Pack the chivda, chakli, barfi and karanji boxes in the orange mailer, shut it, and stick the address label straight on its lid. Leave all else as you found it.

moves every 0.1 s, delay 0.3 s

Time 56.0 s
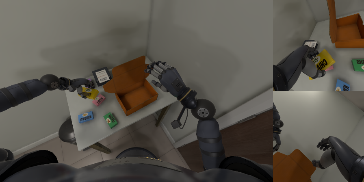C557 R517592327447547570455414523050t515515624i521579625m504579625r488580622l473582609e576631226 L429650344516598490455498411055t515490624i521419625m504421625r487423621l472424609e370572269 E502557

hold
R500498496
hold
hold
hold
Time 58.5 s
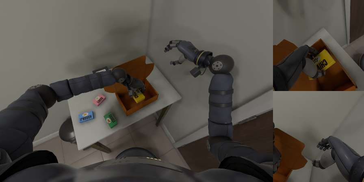C558 R543596361459579546459439568050t515515624i521579625m504579625r488580622l473582609e583624263 L507659348493600495409491459055t515490624i521419626m504421625r487423621l472424609e419594304 E502557

L499536500
L498523499
L498511500
hold
Lt502477497m500507498
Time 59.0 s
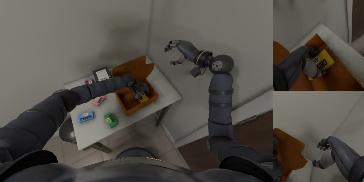C558 R543596361459579546459439568050t515515624i521579625m504579625r488580622l473582609e584624264 L511679352494600496408493461055t515490624i521419626m504421625r487423621l472424609e431602302 E502557

hold
hold
hold
hold
hold
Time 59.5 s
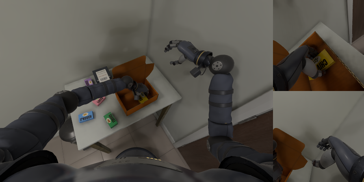C558 R543596361459579546459439568050t515515624i521579625m504579625r488580622l473582609e584624264 L511680352494600497408494461055t516490624i521419626m504421625r487423621l472424609e431603302 E502557

hold
L499500500t500488499i500507499m500504499r500501500
Lt499500500i500501500m500501500r500501500
L499500499t500502500i500498500m500498500r500498500l500498500
L499499499t500502500i500497500m500497500r500497500l500497500
L499499499t500502500i500496500m500496500r500495500l500495500
L499495500t500506500i500493500m500491500r500488500l500489500
L499478500t500507500i500492500m500490500r500487500l501487499
L498461498t500504500e481483508
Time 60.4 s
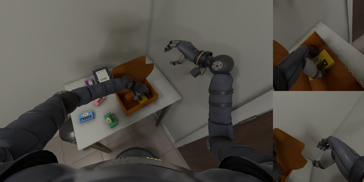C558 R543596361459579546459439568050t515515624i521579625m504579625r488580622l473582609e584624264 L510680352494600497408494461060t516493624i521417626m504419625r487422621l472423609e431603302 E502557

L487455489500497500500t499501500r500496500
L473460479501495501500l500497499
L462471470500494500500
L455482464499494499500
L452489460500495499500
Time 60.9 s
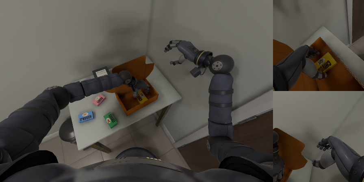C558 R543596361459579546459439568050t515515624i521579625m504579625r488580622l473582609e583624263 L508666350495600497409494459075t516499624i521408626m504408625r487408621l473408608e421597303 E502557

L452491459501495498500
L453495459501495497500
L454501458501495497500
L457512459500495498500
L461524462500495499500
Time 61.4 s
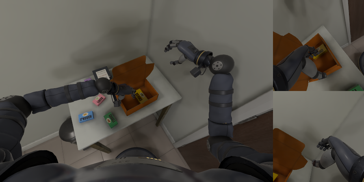C558 R543596361459579546459439568050t515515624i521579625m504579625r488580622l473582609e584624264 L482655329497600499414497449075t515499624i521408626m504408625r487408621l473406607e387590283 E502557

L471539471500496500500
L483547481500497500500
L493533491
L498511497
L500501500
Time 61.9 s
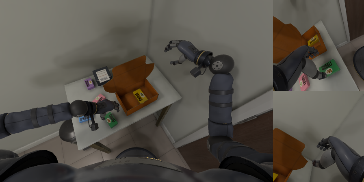C558 R543596361459579546459439567050t515515624i521579625m504579625r488580622l473582609e584624264 L463664311500600501419501442075t515499624i521408626m504408625r487408621l473406607e376587266 E502557

hold
L500501500t500496500i500503500m500504500r500505500l500504501
L500508501t500495500i500504500m500505500
L500516501i500504500m500505500r500505500l500504501
L500517500t500496500i500504500m500505500r500505500l500507501
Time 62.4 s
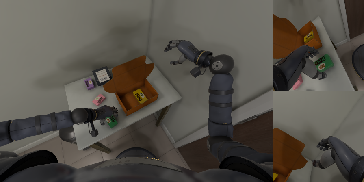C558 R543596361459579546459439568050t515515624i521579625m504579625r488580622l473582609e584624264 L460673309500600500420501441075t515499624i521408626m504408625r487408621l473406608e376590263 E502557

L500513499t500496500i500504500m500505500r500505500l500507501
L500509499t500496500i500504500m500505500r500505500l500506500
L500505500t500496500i500504500m500505500r500505500l500504500
Lt500496500i500504500m500505500r500505500l500504500
Lt500496500i500505500m500505500r500505500l500505500
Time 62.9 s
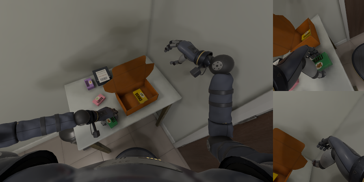C558 R543596361459579546459439568050t515515624i521579625m504579625r488580622l473582609e584624264 L460680309500600500420500441063t515493624i521414626m504416625r487416621l473415609e378593263 E502557

Lt500496500i500505500m500505500r500505500
L500500500t500496500i500505500m500505500r500505500l500504500
Lt500501500i500505500m500500499r500505500l500505500
Li500505500m500499500r500499500
Lt500495500i500502500m500501500r500501500
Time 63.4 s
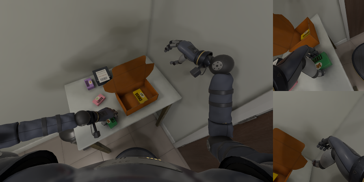C558 R543596361459579546459439568050t515515624i521579625m504579625r488580622l473582609e584624264 L460681309500600500420501441050t515488625i521422626m504423625r487423622l473423609e379594263 E502557

L500499500t500485499i500504499m500504500r500501500
L500494500t501477497i500508499m500507499r500503500
L500487500t501476496i500510498e496492504
L500478500t500477495i500513497m500508498r500504499l500501500
L500474500
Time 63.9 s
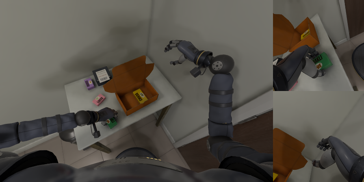C558 R543596361459579546459439568050t515515624i521579625m504579625r488580622l473582609e584624264 L460681309500600500420500441049t516488625i521424626m504424625r487425622l473427609e379594263 E502557

L500482499
Lt500477496i500512498l500502500
L500499500
hold
L502497502
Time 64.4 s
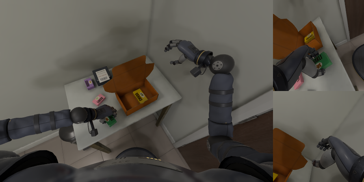C558 R543596361459579546459439568050t515515624i521579625m504579625r488580622l473582609e584624264 L460671309500600500420500441046t516486624i521425625m504425625r487426621l472427609e375588264 E502557

L510481512500502499500
L519464523501503498500
L526462530501504498500t499476496l501502500
L531469532500505499500
L536480535500504500500
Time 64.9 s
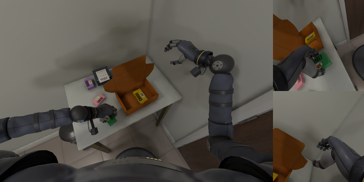C558 R543596361459579546459439568050t515515624i521579625m504579625r488580622l473582609e584624264 L462667311501600500419501441046t516486624i521425625m504425625r487426621l472428609e376587266 E502557

L540490537501504501500
L541498538501504502500
L542504538501503502500
L543508536501503502500t498477495l501501500e546508535
L543511534501503502500
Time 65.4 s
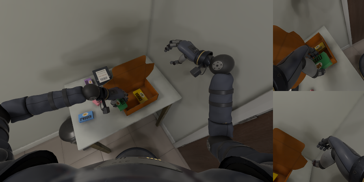C558 R543596361459579546459439568050t515515624i521579625m504579625r488580622l473582609e584624264 L483653331502600501414502449046t516486625i521425625m504425625r487426621l473428609e392591288 E502557

L544514531501503501500
L541520526500503500500
L527528517499501499500
L512533508
L502529502500500499500
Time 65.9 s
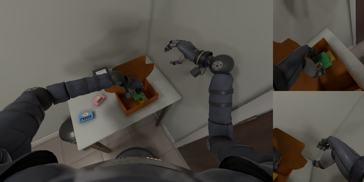C558 R543596361459579546459439568050t515515624i521579625m504579625r488580622l473582609e584624264 L506660350499600501411499454046t516486624i521425625m504425625r487426621l473427609e419596303 E502557

L499520499
L499510499
hold
hold
hold
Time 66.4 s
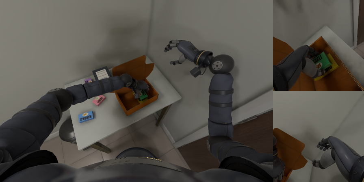C558 R543596361459579546459439568050t515515624i521579625m504579625r488580622l473582609e584624264 L512673353500600500411500455046t516486624i521425625m504425625r487426621l473427609e426600303 E502557

L498500499t498482497i500509499m501505499r501502500l500501500
Lt499494500i500503500m500502500r500501500l500501500
Lt500501500i500499500m500499500r500499500l500499500
Lt500502500i500498500m500498500r500498500l500498500
L499499499t500502500i500496500m500496500r500496500l500496500
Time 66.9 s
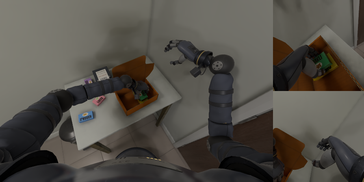C558 R543596361459579546459439568050t515515624i521579625m504579625r488580622l473582609e584624264 L512674353500600500411500455046t515486624i521425625m504425625r487426621l473427609e426601302 E502557

L498495499t500503500i500496500m500496500r500495500l500495500
L495479497502501501500t500510500i500488500m500488500r500486500l501486500
L488464494503503501500t500508500m500489500l501487499
L471465485504505501500t500505500e458481496
L454473476504506500500l500495499
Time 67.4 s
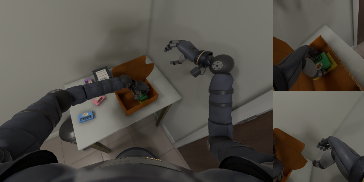C558 R543596361459579546459439568050t515515624i521579625m504579625r488580622l473582609e583624264 L511673353500600500411500455053t515490624i521421625m504421625r487422622l472424610e425600302 E502557

L445481472503506499500m500499500
L443486471503506499500
L443490470502507499500
L443493469502507499500
L442496470502507498500l500501500
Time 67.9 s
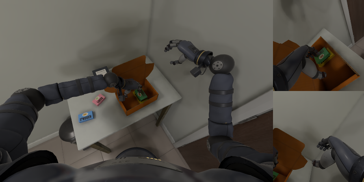C558 R543596361459579546459439568050t515515624i521579625m504579625r488580622l473582609e584624264 L493657344500600508407503463072t515497625i521410625m504411625r487410622l473410609e402591297 E502557

L442499472503509498500
L443503478503510498500l500501501
L445507484502510498500l500501501
L444511498499511499500
L444514514497514500500l500499500
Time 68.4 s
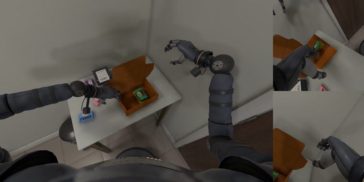C558 R543596361459579546459439567050t515515624i521579625m504579625r488580622l473582609e584624264 L459653327505599514403508479072t515497625i521410625m504410625r487410622l473409608e373575272 E502557

L456515529494517500500
L473516538492520501500
L487516541491522504500
L502518535493527506500
L513520525497532506500
